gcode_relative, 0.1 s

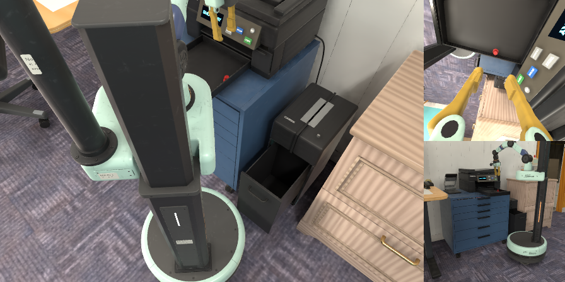R 373 -148 865, -10 -10 -99, 71 -71 0, 45. Camera -398 -83 1388, 58 -1 -81, -5 -100 -2

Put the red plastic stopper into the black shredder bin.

G91 G1 X0.4 Y-0.3 Z-1.1
